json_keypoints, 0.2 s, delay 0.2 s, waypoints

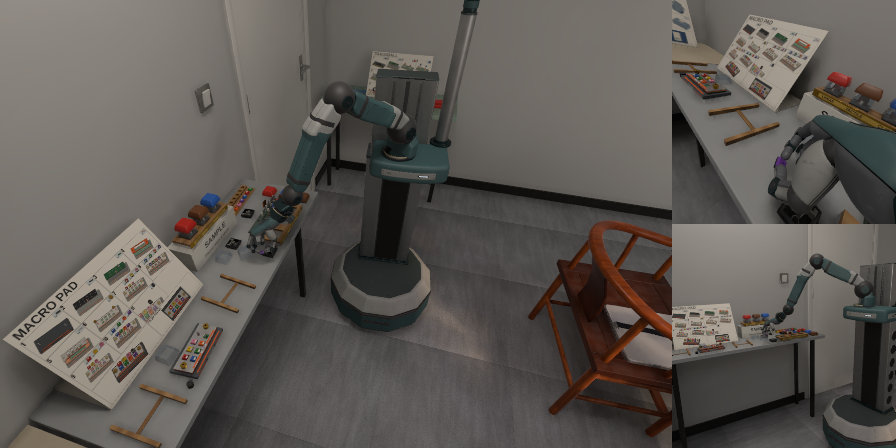R 521 -441 801, 41 7 -91, 28 -96 5, 3, tips 18 33 107, 19 59 108, 7 44 63. Base. Camera 1330 -40 1691, -75 -12 -65, -17 99 1
{"arm": {"points": [472.0, -449.2, 909.8, 518.0, -429.8, 800.1, 524.5, -452.2, 801.3], "thumb": [17.9, 33.4, 106.5], "index": [19.3, 58.9, 107.8], "middle": [6.6, 44.4, 63.0]}, "base": [0.0, 0.0, 0.000]}

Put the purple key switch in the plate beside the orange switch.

{"arm": {"points": [472.3, -449.2, 989.9, 518.4, -431.1, 880.1, 524.1, -450.8, 881.2], "thumb": [18.7, 42.9, 101.6], "index": [19.3, 51.5, 104.1], "middle": [6.6, 44.4, 62.9]}, "base": [-0.2, 0.0, 0.000]}
